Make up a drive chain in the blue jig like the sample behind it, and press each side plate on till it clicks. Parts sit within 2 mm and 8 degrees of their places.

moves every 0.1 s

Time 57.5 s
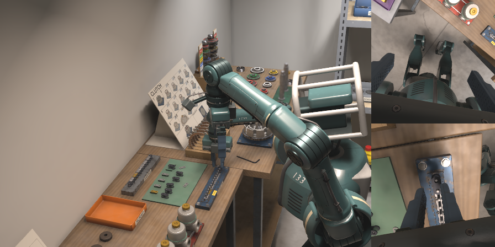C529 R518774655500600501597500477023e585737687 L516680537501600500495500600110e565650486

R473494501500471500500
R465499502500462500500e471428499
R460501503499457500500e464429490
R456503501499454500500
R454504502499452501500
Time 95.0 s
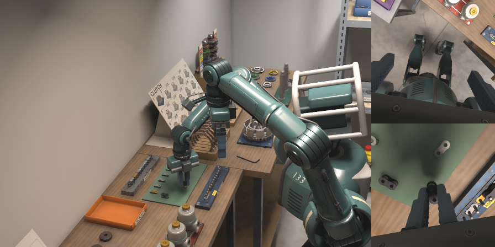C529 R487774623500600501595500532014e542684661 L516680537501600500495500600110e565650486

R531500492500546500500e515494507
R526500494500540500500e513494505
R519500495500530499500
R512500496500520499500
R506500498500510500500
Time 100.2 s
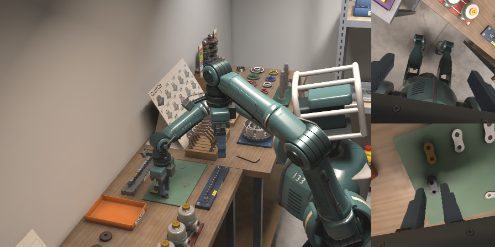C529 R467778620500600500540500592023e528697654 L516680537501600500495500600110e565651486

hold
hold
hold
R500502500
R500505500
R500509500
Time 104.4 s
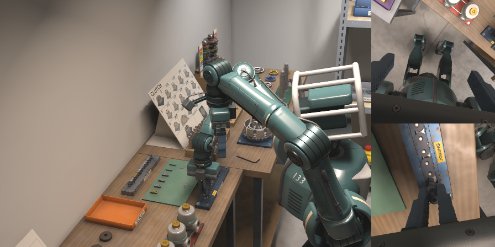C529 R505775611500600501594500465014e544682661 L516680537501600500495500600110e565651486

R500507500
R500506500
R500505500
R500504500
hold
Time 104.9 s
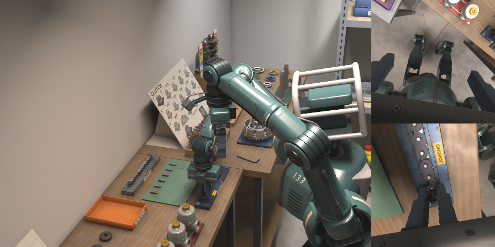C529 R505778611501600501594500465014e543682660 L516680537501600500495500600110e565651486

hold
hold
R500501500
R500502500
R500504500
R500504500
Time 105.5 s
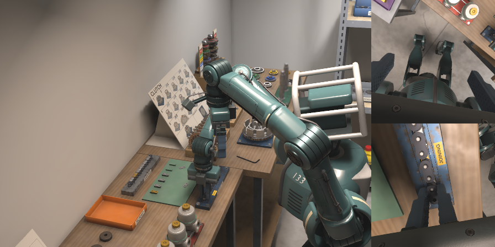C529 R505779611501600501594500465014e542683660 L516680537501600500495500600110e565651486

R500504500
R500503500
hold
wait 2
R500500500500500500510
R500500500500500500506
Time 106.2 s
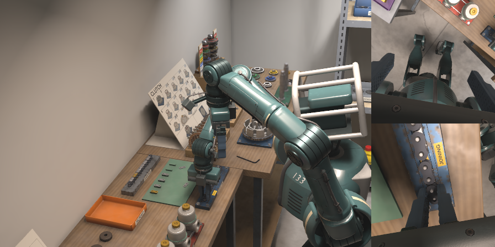C529 R505780611501600501594500465014e541683660 L516680537501600500495500600110e565651486

hold
hold
R500497500
R500490500
R499486505500502501500
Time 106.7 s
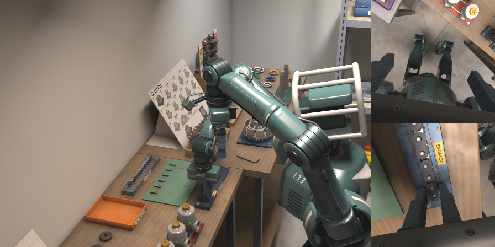C529 R505777611500600501594500465020e542682660 L516680537501600500495500600110e565651486

R496485513500506500500
R491489525500511500500
R486495539500517500500
R482499552500522500500e518514521
R479501560500526500500
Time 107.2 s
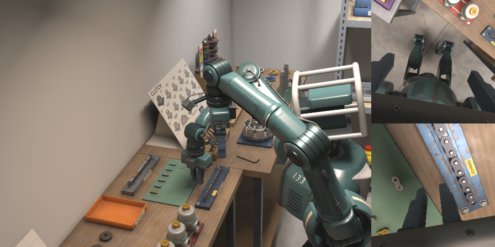C529 R498773627500600500582500443020e551685668 L516680537501600500495500600110e565651486

R478503564500528500500
R478506565501528500500
R479508562501527500500
R481509556501525500500
R484508545501520500500
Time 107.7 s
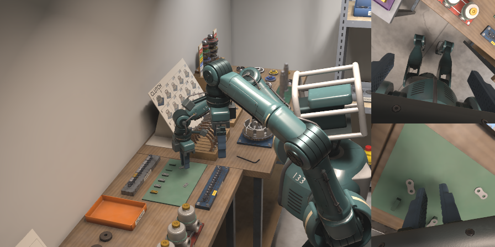C529 R485777662501600500541499409020e553692674 L516680537501600500495500600110e565651486

R488507532501514500500
R493504517501508500500
R497501506
R499500501500500501500
hold
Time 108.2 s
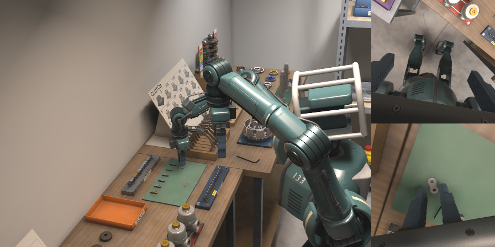C529 R482779669501600500531500405020e551694674 L516680537501600500495500600110e565651486

R500500500
R500501500
R500504500
R500508500500501500500
R500510500
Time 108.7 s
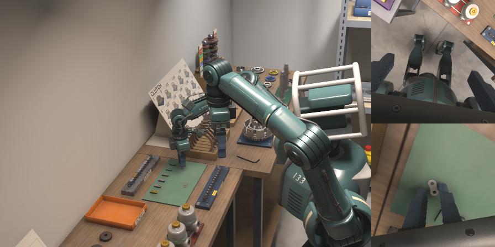C529 R482781669501600500530500405020e551695674 L516680537501600500495500600110e565651486

R500510500
R500509500
R500506500
hold
hold
R500500500500500500480
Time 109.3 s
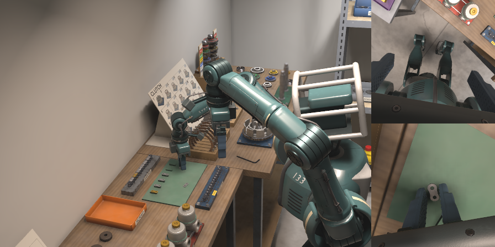C529 R483784669501600500530500405020e549696673 L516680537501600500495500600110e565651486

hold
hold
hold
hold
hold
R500492500
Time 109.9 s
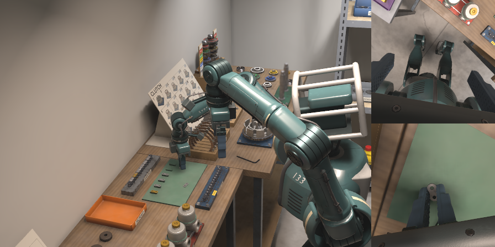C529 R483784669501600500530500405012e549696673 L516680537501600500495500600110e565651486

R501483499500499500500
R509479495500492500500
R519480490500483500500e523497510
R532488484500472499500e533504516
R542496479500464499500e539511519
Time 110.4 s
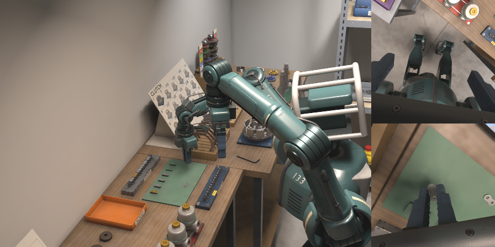C529 R491775665500600500553500415012e560695678 L516680537501600500495500600110e565651486

R546500476500460499500
R545500477500461499500
R536500481500468499500
R525501486500477500500
R514501493500487499500
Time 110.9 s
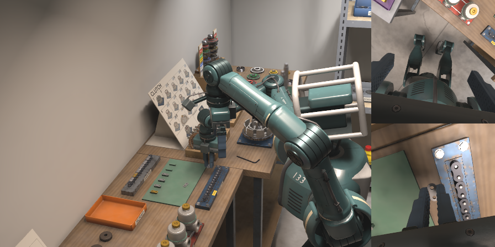C529 R510775655500600501591500459012e578707687 L516680537501600500495500600110e565650486

hold
R501500500
hold
R501500500
R503500499
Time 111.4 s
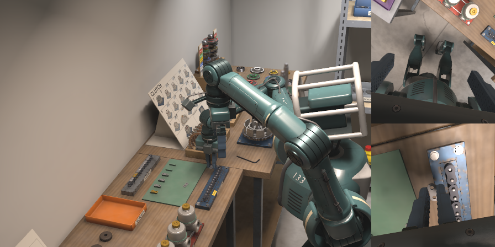C529 R513775654501600501594500466012e579708687 L516680537501600500495500600110e565650486

R507500497
R511500496
R514500495
R513500495
R510501496
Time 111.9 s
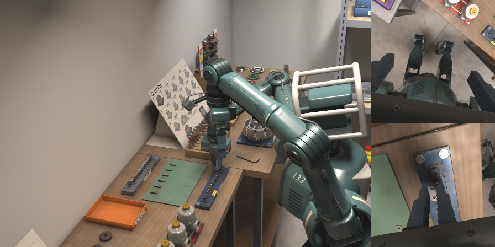C529 R518775652500600501594500466012e583702686 L516680537501600500495500600110e565650486

R505502498
R502503499
R500504500
R500504500
R500503500
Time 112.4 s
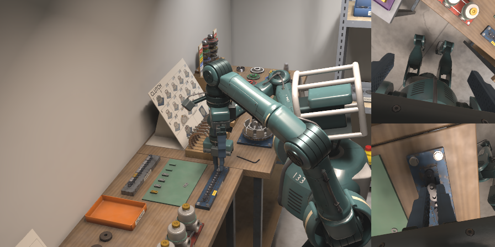C529 R520777652501600501594500466012e583702686 L516680537501600500495500600110e565650486

R500502500
hold
hold
R500500500500500500510
R500500500500500500507
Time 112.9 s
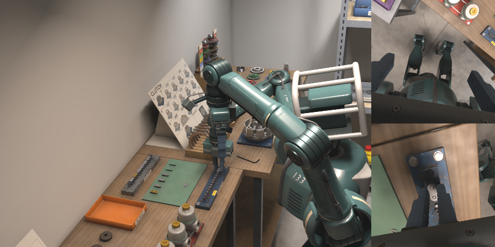C529 R520777652501600501594500466013e583702686 L516680537501600500495500600110e565650486

hold
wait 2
R500497500
R500494500
hold
R499498499
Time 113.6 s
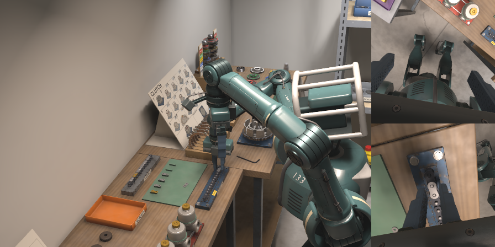C529 R520776652501600501594500466019e583701686 L516680537501600500495500600110e565650486

R499500499500500500490
R500500500
hold
hold
hold
R500502500
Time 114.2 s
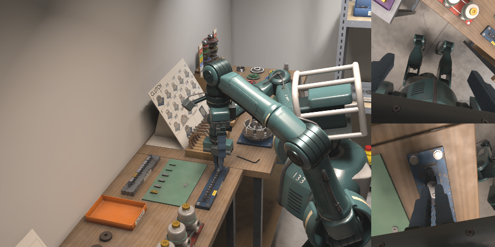C529 R520776651501600501594500466008e583701686 L516680537501600500495500600110e565650486

R500505500
R501508500
R501510501
R501512501
R502514501
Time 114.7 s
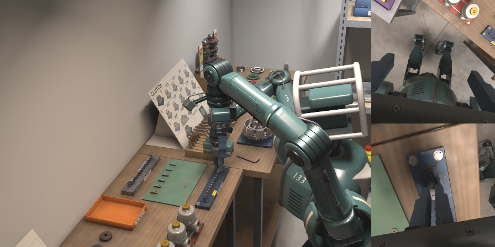C529 R520777651500600501594501466008e583702686 L516680537501600500495500600110e565650486

hold
hold
R502510501
R502505501499500499513
R501499501
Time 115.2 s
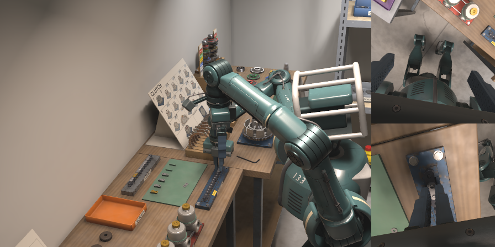C529 R520777651500600500594500466014e583701686 L516680537501600500495500600110e565651486

R499493501500499499500
R490489502501492500500
R482491502500485500500
R478496503500482500500e484517503
R479499503500482500500e479494496
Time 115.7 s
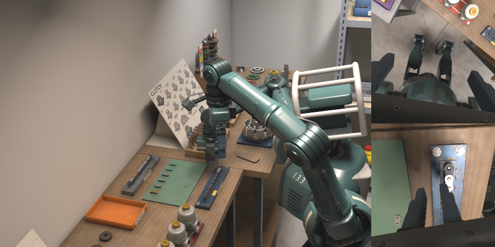C529 R512774653500600501599500488021e579707687 L516680538501600500495500600110e565651486

R479500502500482500500e478475491
R477500501500481500500e476472489
R466500503500473500500e466472484
R451501505500460500500e454478479
R442503505500453500500e448486475
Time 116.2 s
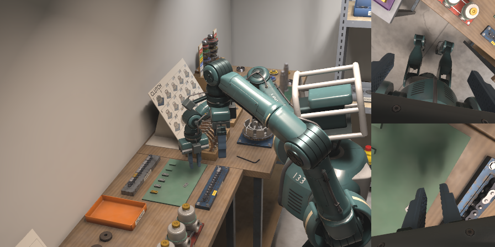C529 R493774654501600501591499542021e562694679 L516680537501600500495500600110e565651486

R441506505499451501500e449497475
R445507505499454501500e454507477
R452507506500460501500
R463506505500469501500
R475505503500479501500
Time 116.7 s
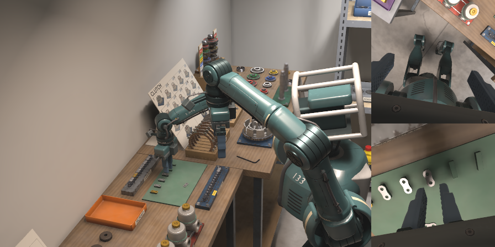C529 R467777655500600499541500591021e539697666 L516680537501600500495500600110e565651486

R487503502501488500500
R495501502
hold
hold
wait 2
R500502501
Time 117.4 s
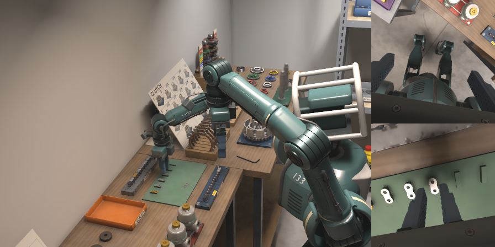C529 R465778655500600500534500594021e535699663 L516680537501600500495500600110e565651486

R500505501
R501508500
R501510500
R500509500500499500500
R500507500
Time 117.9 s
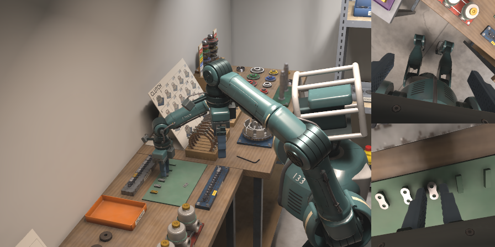C529 R465782655500600500534500594021e535700663 L516680537501600500495500600110e565651486

hold
R500501500
R500500500500500500479
hold
hold
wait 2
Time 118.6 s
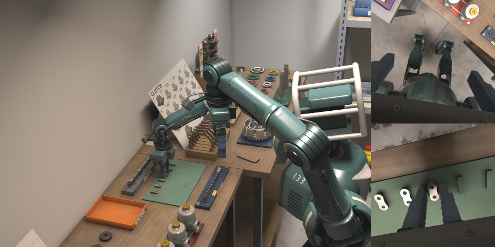C529 R465782655500600500534500594016e535701663 L516680537501600500495500600110e565651486

hold
hold
hold
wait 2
R500493500
R501486500500501500500
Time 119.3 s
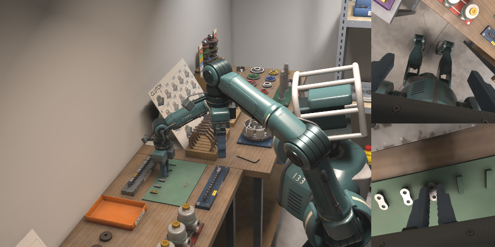C529 R465781655500600500534500594012e535700663 L516680537501600500495500600110e565651486

R506483499499507500500
R514485497499514500500
R524490494500525500500
R534496492500535500500
R542500491500542500500e532488517
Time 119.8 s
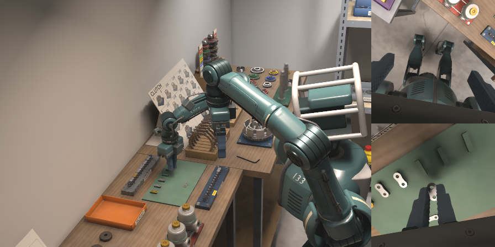C529 R475775653499600500565500576012e544693668 L516680537501600500495500600110e565651486

R547500489500548499500e535490517
R549500488500550499500
R548500489500550499500
R544500490500546499500
R539500491500540499500
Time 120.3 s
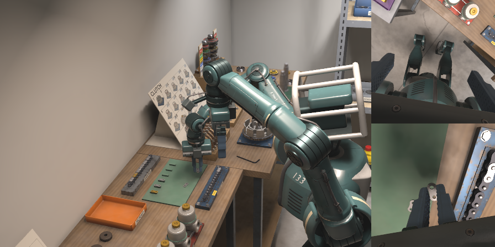C529 R501775648500600501600500498012e563689677 L516680537501600500495500600110e565651486

R529500494500530499500
R518500496500520500500
R509500498500510500500
hold
hold
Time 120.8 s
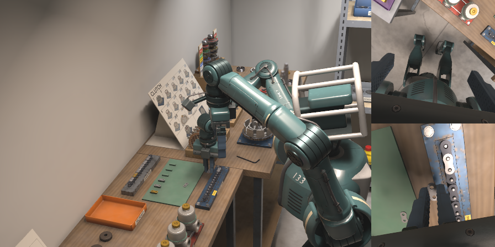C529 R510775646500600501594500466012e569688678 L516680537501600500495500600110e565651486

hold
hold
R503500499
R507500497
R512500495
R514500495
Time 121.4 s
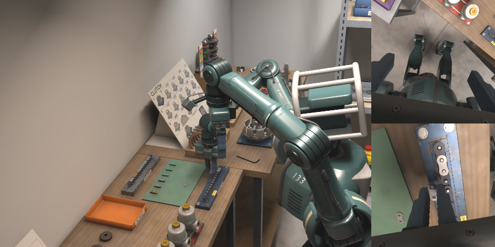C529 R513775645500600501594500466012e571687679 L516680537501600500495500600110e565651486

R512500496
R509501496
R505503498
R501503500
R500504500
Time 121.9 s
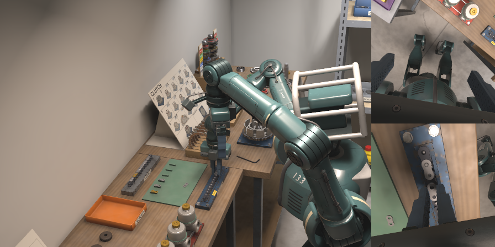C529 R517776644500600501594500466012e574688679 L516680537501600500495500600110e565651486

R500504500
R500503500
R500502500
hold
hold
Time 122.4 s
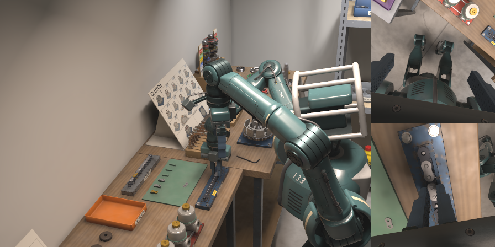C529 R517777644500600501594500466012e573688679 L516680537501600500495500600110e565651486

R500500500500500500510
R500500500500500500507
hold
hold
hold
R500497500
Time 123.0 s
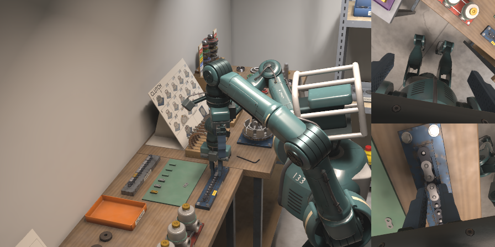C529 R517777644500600501594500466019e573688679 L516680537501600500495500600110e565651486

R500493500
hold
hold
hold
R500500500500500500490
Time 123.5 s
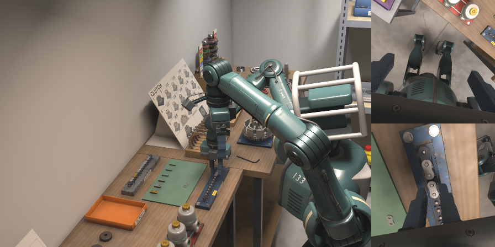C529 R517776644500600501594500466019e574687679 L516680537501600500495500600110e565651486

hold
hold
hold
R500501500
R501504501
R501507501
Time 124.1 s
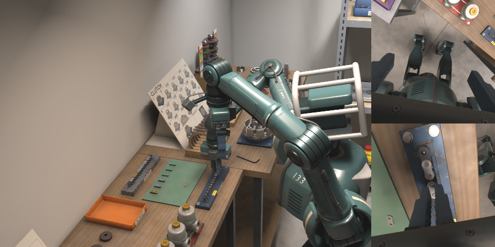C529 R517776644500600501594500466008e574688679 L516680537501600500495500600110e565651486

R501509500
R501510500
R501513500
R501514500
hold
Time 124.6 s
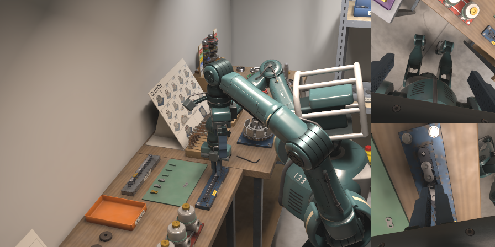C529 R517777644499600501594501466008e573688679 L516680537500600500495500600110e565651486

hold
hold
R501510501
R501505501499500499513e499499499
R501499500
R497493500500501499500
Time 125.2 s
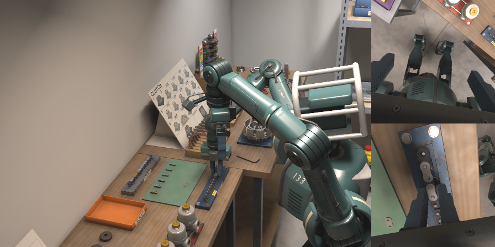C529 R517777644500600501594500466021e574687679 L516680537501600500495500600110e565651486

R482491497500503500500
R464494494500506500500e466491487
R448502492500509500500e447487476
R440509489500510500500
R448511489500509501500
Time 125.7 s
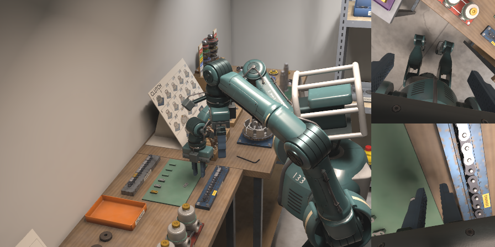C529 R500775641501600501590500457021e554683669 L516680537501600500495500600110e565650486

R461509492500507501500
R479504496
R493501499
hold
hold
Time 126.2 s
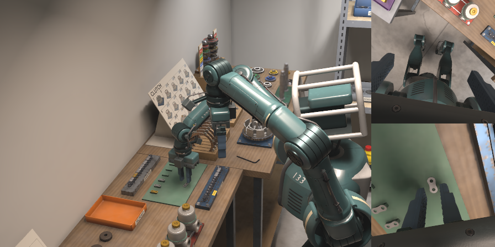C529 R486778638501600501586500449021e544685664 L516680537501600500495500600110e565651486

hold
hold
R500503500
R500506501
R500509501
R500511500
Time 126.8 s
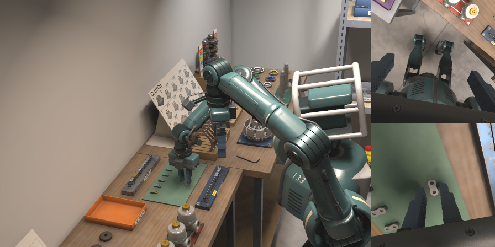C529 R486781638501600501586500450021e544686664 L516680537501600500495500600110e565651486

R500510500
R500507500
R500504500
hold
R500500500500499500500
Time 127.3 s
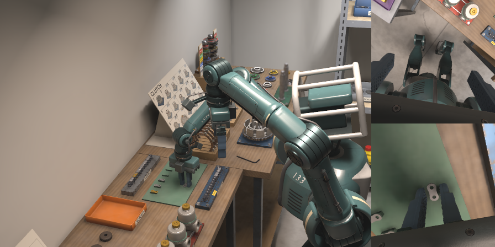C529 R486784638500600501586500449021e542687663 L516680537501600500495500600110e565651486

R500500500500499500479
hold
hold
hold
hold
hold
